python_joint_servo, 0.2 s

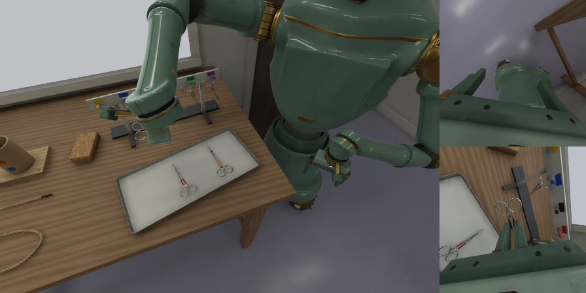R joints 133 23 -133 69 -123 132 22, 594 -339 924, -27 -56 -79, -54 -58 60, 9. L joints 19 33 -54 133 70 -133 113, 285 139 616, 0 0 -100, 0 -100 0, 110. Torso joints 173. Camera 819 6 1299, -53 -33 -78, -51 86 -2
right.servo_j([2.318, 0.406, -2.320, 1.201, -2.154, 2.303, 0.391])
right.gripper.move(0.009)
left.servo_j([0.331, 0.574, -0.946, 2.316, 1.225, -2.323, 1.977])
left.gripper.move(0.110)
torso.move(0.173)

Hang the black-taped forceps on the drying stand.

right.servo_j([2.339, 0.376, -2.408, 1.261, -2.257, 2.433, 0.742])
right.gripper.move(0.000)
